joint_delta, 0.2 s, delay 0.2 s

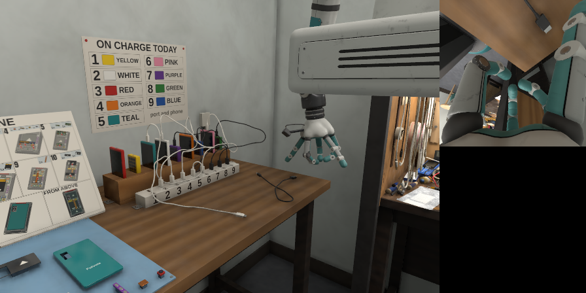R joints 47 54 107 -21 25 77, 347 -357 74, -17 -4 -99, -24 -97 8, 20, tips 0 -18 133, 111 -36 131, 11 15 133, -11 15 132, -112 -36 129. Torso joints 851. Base. Camera -31 560 354, 65 -72 -23, -74 -67 -1

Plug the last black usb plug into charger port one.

R489482510571492738501t500499500i503499497m500500500r500500500l500500500 B500500500
